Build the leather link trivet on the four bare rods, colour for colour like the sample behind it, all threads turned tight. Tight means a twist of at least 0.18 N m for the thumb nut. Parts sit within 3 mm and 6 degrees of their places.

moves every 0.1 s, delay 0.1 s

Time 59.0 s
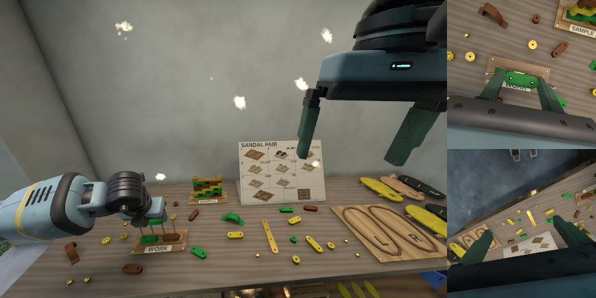C526 R544526296500600500401500514110e602508262 L441608336497591541600499510058e374561278

hold
L500501500
L500509500
L500518500
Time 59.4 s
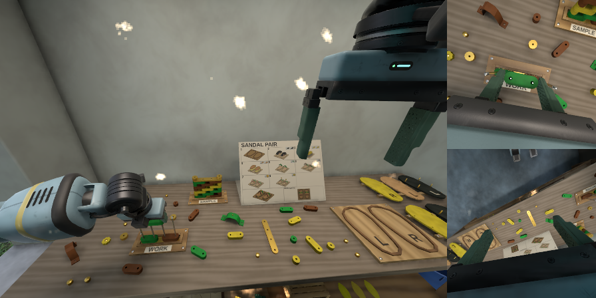C526 R544526296500600500401500514110e602508262 L441609337497591541600499510058e374561278

L500526500
L500530499
L500530499e501508499
L500525500
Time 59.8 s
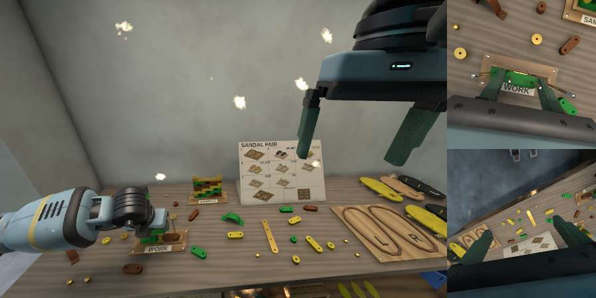C526 R544526296500600500401500514110e602508262 L441622336497591541600499510058e374566278

L500517500
L500512499
hold
L500502499500501500500
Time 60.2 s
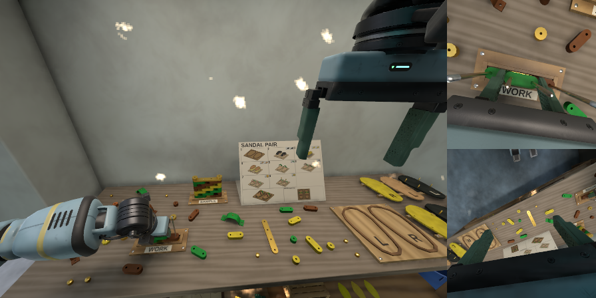C526 R544527296500600500401500514110e602508262 L441627337497591542600499510058e375568278

L500502500
hold
L500500500500500500500
hold
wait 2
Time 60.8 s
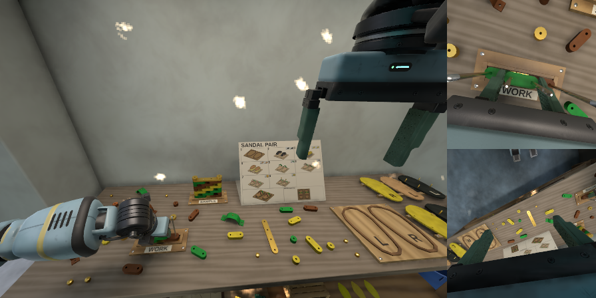C526 R544527296500600499401500514110e602508262 L441627337497591542600499509058e375568278

L500500500500500500510
L500500500500500500508
hold
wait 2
L500492500
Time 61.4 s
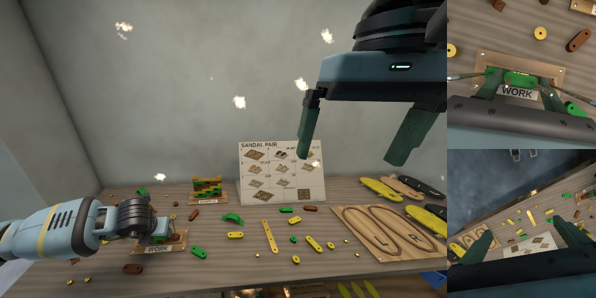C526 R544526296500600500401500514110e602508262 L441627337497591542600499509066e375568278

L499482500
L500467500
L500455500
L500444501
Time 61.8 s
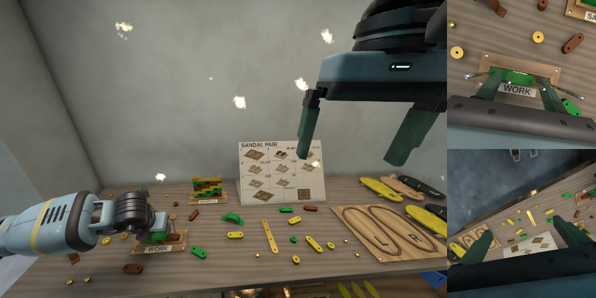C526 R544526296500600500401500514110e602508262 L441617336497591542600499509066e374564278

L498440502e499476503
L485454514500497500500
L467476528501494500500
L455494538502492500500
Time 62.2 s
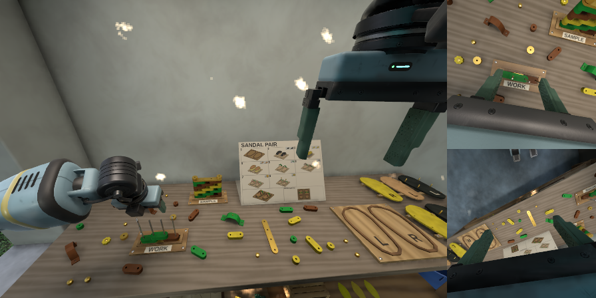C526 R544526296500600500401500514110e602508262 L436595340496591542599499512066e372556277

L451501542504490501500
L450505541504489501500
L449506540504489501500e498501497
L448509538505488502500e500500500
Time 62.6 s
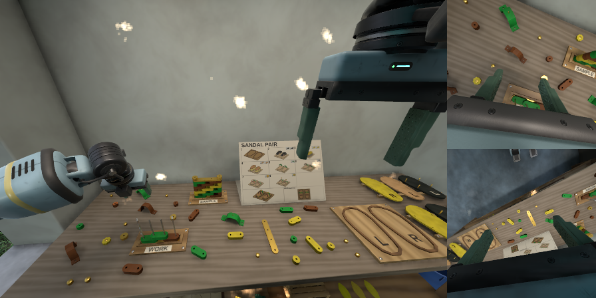C526 R544526296500600500401500514110e602508262 L415595357489589545597499526066e370557275

L446513535505488502500
L446521526504489502500
L446527517504490502500
L452534508503491503500
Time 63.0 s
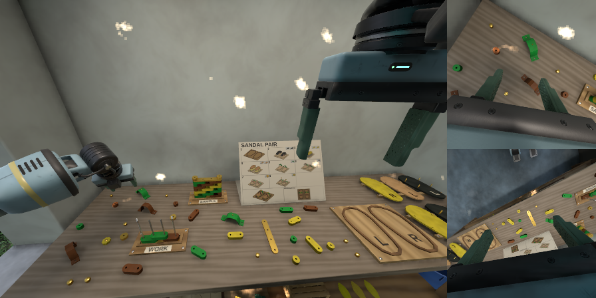C526 R544526296500600500401500514110e602508262 L392602370479586547591499542066e370559274

L460536502503493502500
L471535501502496501500
L479532503501498501500
L488525504
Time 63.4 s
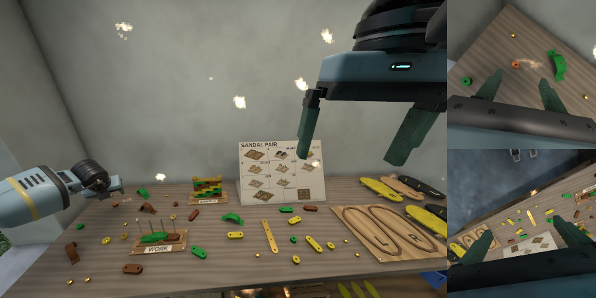C526 R544526296500600500401500514110e602508262 L376617372473584547587500550066e369563272

L493518504
L497510503
hold
hold
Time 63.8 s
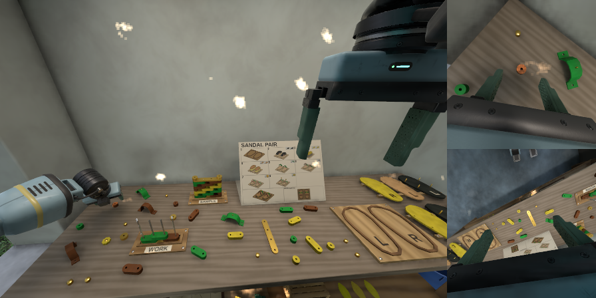C526 R544526296500600500401500514110e602508262 L373624373473584548587500550066e370565273

hold
L497507504500500500474
L495515509
L494520512e510505511
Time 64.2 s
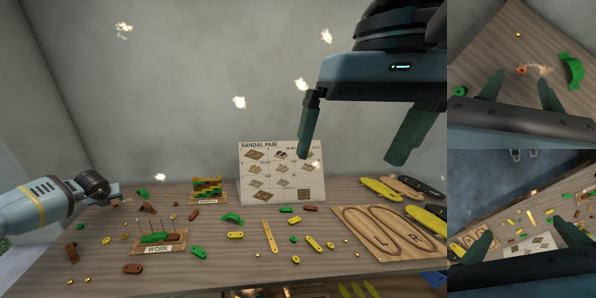C526 R544526296500600500401500514110e602508262 L372626374472584547586500550054e370566273

L494519512
L495515510
L497511506
L498505503
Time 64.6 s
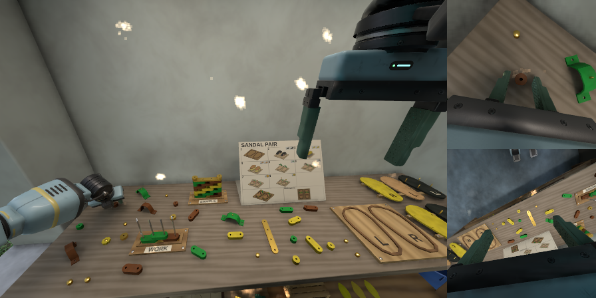C526 R544526296500600500401500514110e602508262 L370633378473584547587500550040e375568278

hold
L500500500
hold
L500500500500500500460
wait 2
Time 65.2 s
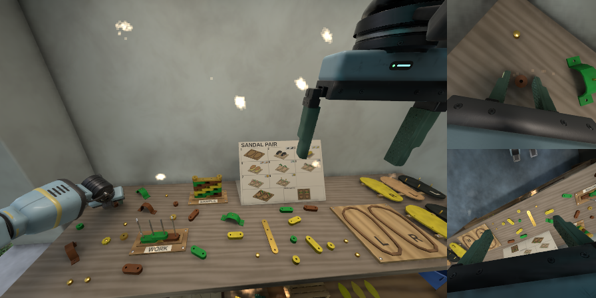C526 R544526296500600500401500514110e602508262 L370634379473584548587500550032e376569278

hold
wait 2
L500499500
L500490500
L501478500
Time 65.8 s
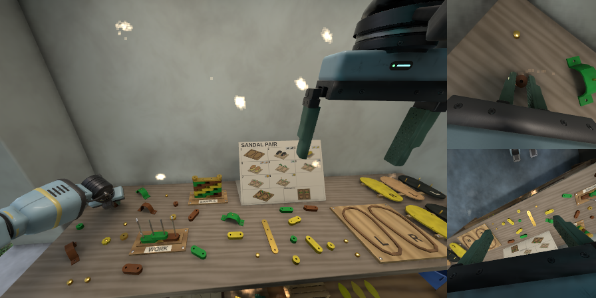C526 R544526296500600499401500514110e602508262 L370633379473584547587500550020e375568278

L507466500500501500500
L515459499499502499500
L530458498499504499500
L543461497500506499500
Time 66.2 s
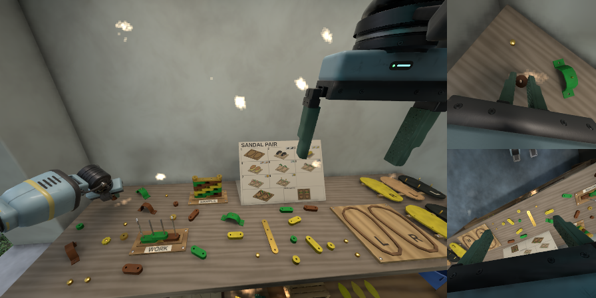C526 R544526296500600500401500514110e602508262 L374618379474584548588499548020e373563277

L551466492500508499500
L553470486499509498500
L552476479499509498500e498490499
L552482472499509498500e496491496
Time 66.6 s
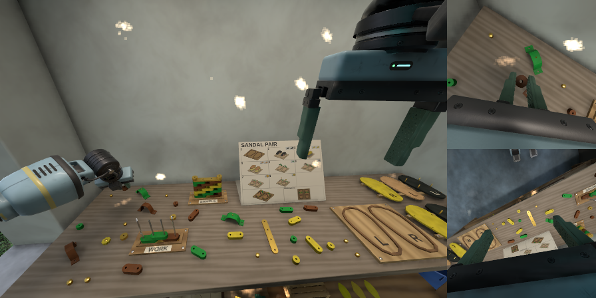C526 R544526296500600499401500514110e602508262 L396604374482584550593498537020e372559277

L552487467499509498500
L551490463499509498500
L549493461498509498500
L548496460498509499500
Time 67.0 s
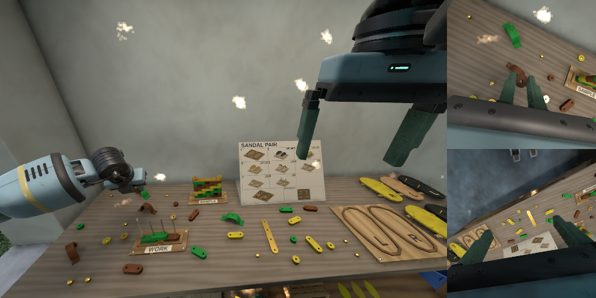C526 R544527296500600499401500514110e602508262 L418598360490585552597496524020e371558275

L548497460499509499500
L547497461499508499500e505498507
L544500465498506498500e509498511
L540503469499504499500
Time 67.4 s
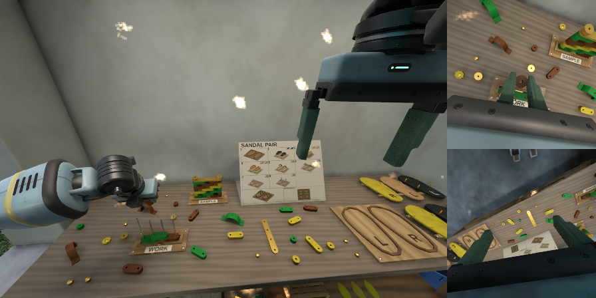C526 R544527296500600499401500514110e602508262 L439596343498586552599495512020e374557279

L533505476
L528507481499501500500
L521507487
L514507491
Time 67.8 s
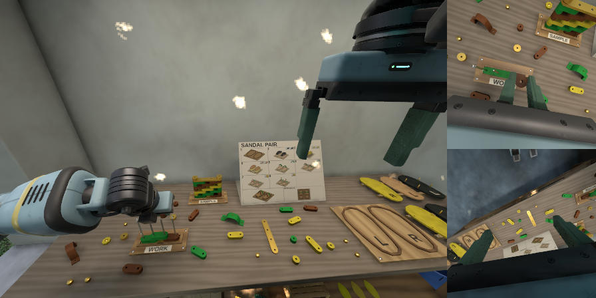C526 R544526296500600500401500514110e602508262 L452598334500586551599495510020e378559284

L507504495
hold
hold
hold
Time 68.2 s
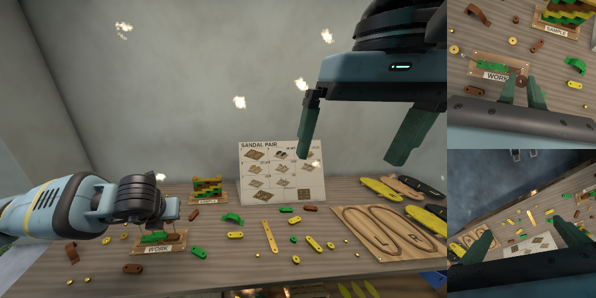C526 R544526296500600500401500514110e602508262 L456600332500586550599495510020e381560286

L500500502
L500499504
L500499505501500499500
L500499506
L499500506
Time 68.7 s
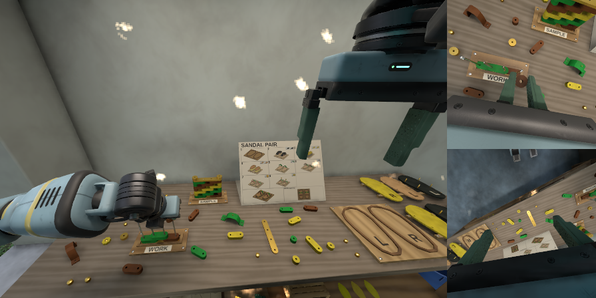C526 R544527296500600500401500514110e602508262 L456600333500586551599494510020e381560286

L500500506
L500500506
L500500506
L499501505500500499500
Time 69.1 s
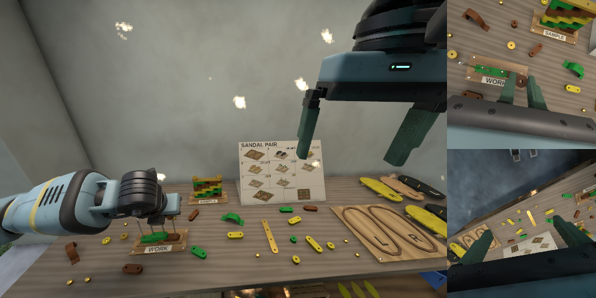C526 R544527296500600500401500514110e602508262 L455600336501586551599494510020e381561286

L499502505
L499502505
L500503503
L501503501
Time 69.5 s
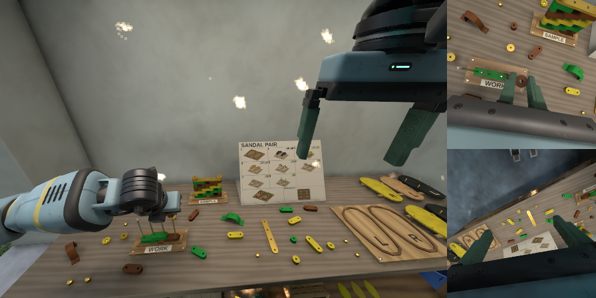C526 R544527296500600500401500514110e602508262 L455600338501586551599493510020e381561286

L500504500501500500500
L500504500
L500504500
L500503501
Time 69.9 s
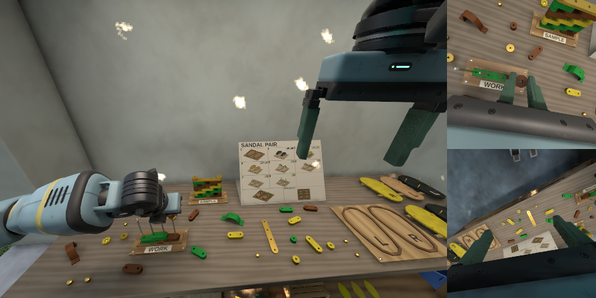C526 R544527296500600500401500514110e602508262 L455602338501586552599493510020e381562286

L499504501
L498504501
L498503500501500499500
L499502499503500498500
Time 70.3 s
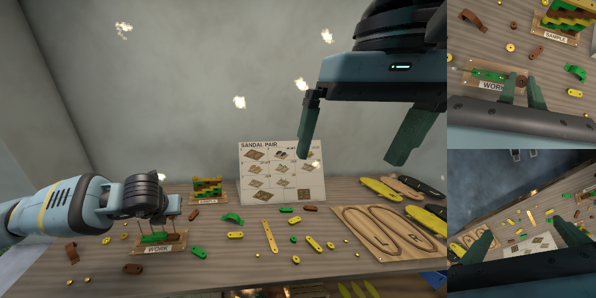C526 R544527296500600500401500514110e602508262 L455604339502585552599492509020e381563285

L499502499504500499500
L499502499504500500500e498498498
L499502498504500501500
L499502498503500501500
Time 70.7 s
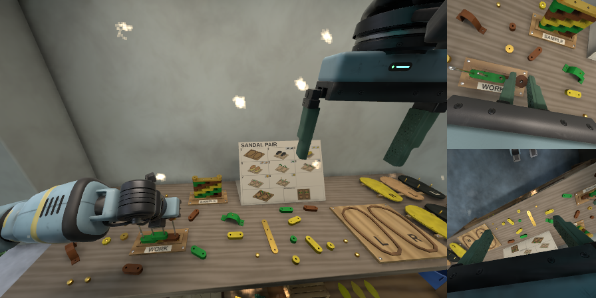C526 R544527296500600500401500514110e602508262 L455604338503583556599490509020e379563284

L500503498503500502500
L500503499502499503500
L500504500500500503500
L500505501498500502500
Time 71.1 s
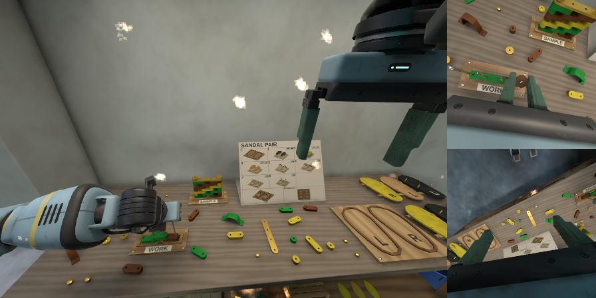C526 R544527296500600500401500514110e602508262 L455605338500580560599493509020e380564285

L500505502497500502500
L501505501497500503500
L501504501498500502500
L501502500499500501500
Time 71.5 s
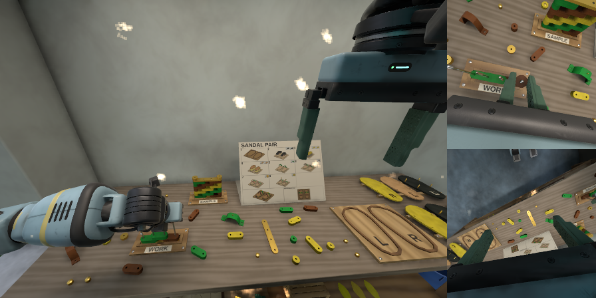C526 R544527296500600500401500514110e602508262 L455607338497583556600497509020e382564286

L500500500
hold
L500500500
L500507500
